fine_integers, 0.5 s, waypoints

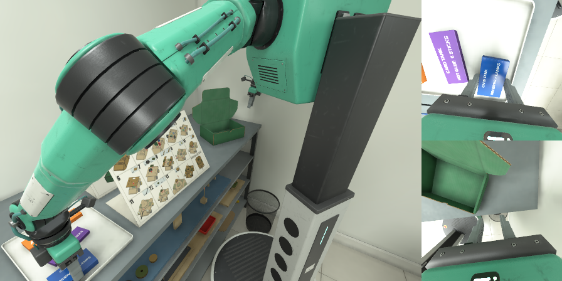R 570 -214 199, 13 8 -99, 61 -80 1, 37. L 2 729 28, -1 0 -100, -85 -53 0, 57. Base. Camera -410 548 547, 80 -40 -45, -43 -90 3
56953,-21364,19910,-29345,-9921,-2286,3721,221,72899,2807,27429,-15285,-100,5680,0,0,0

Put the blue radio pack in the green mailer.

56950,-21357,19908,-29330,-9918,-2294,3721,5434,71524,21372,27294,-15563,-120,5416,6,0,2
